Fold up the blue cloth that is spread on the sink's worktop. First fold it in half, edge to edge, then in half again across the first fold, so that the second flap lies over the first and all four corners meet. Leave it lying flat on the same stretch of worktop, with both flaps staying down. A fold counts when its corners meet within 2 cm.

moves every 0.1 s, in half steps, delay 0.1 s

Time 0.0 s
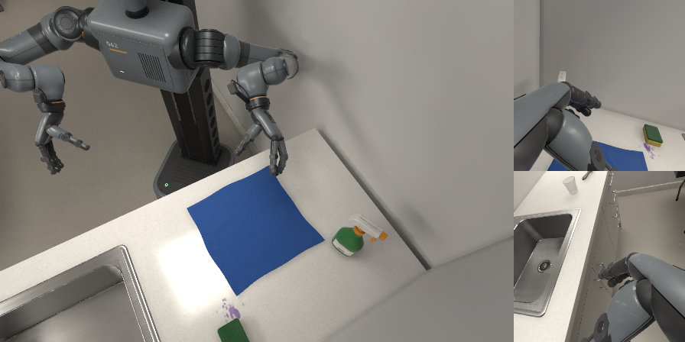C562 R370698365557565449418541460096t517487622i529606624m506607625r482607621e294686444 L505679354466563430416512552096t517513622i529394624m506393625r482393621e528702470

hold
R500496500 L500496500
R500486500e500488500 L500486500e500488500
R500474500e500474500 L500474500e498474501
R500464500e500460500 L500462500e498462501
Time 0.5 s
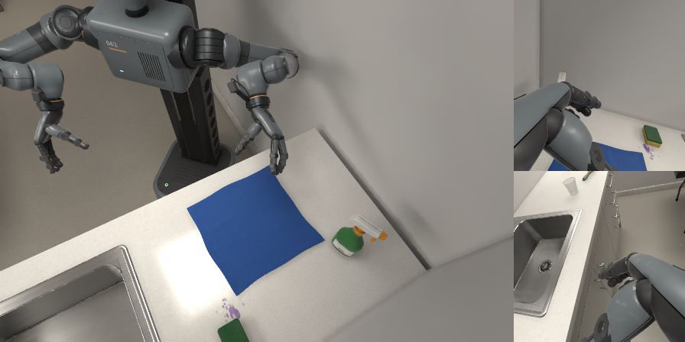C562 R370695364557565449418541460096t517487622i529606624m506607625r482607621e294685444 L505677354466563430416512552096t517513622i529394624m506393625r482393621e529701470

R500454500e500454500 L498452501e502454499
R498442501e501450497 L500444500e506448494
R500448500e501454497 L500450500e502454496
R500454500e499454498 L500454500e502456499
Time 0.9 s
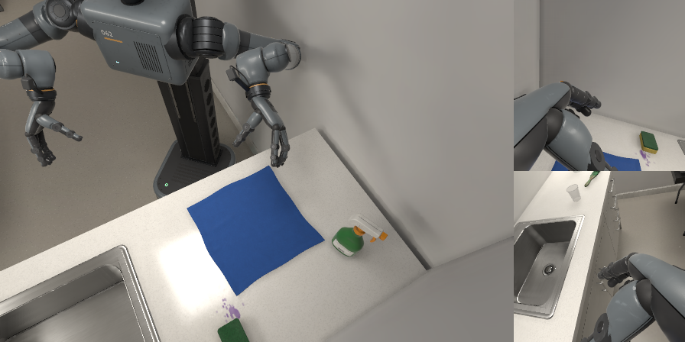C562 R370685365557565449418541460096t517487622i529606624m506607625r482607621e294675444 L505666354466563430416512552096t517513622i529394623m506393625r482393621e529691469

R500458500e500456500 L500456500e500458500
R500458500e500458500 L501458502e500456500
R500462500e500460500 L500462500e499460503
R500462500e500460500 L500462500e498460501
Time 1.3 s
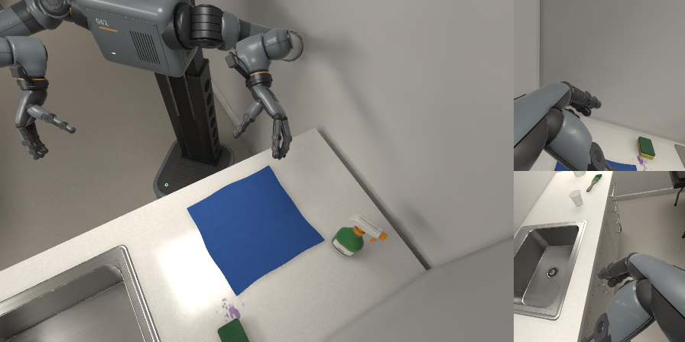C562 R370676364557565449418541460096t517487622i529606624m506607625r482607621e294666444 L505657354466563430415512552096t517513622i529394623m506393625r482393621e529682469

R500458500e500458500 L500456500e500458500
R500458500e500458500 L500458500e500458500
R500458500e500460500 L500460500e500460500
R499460503e500460500 L500460500e500460500
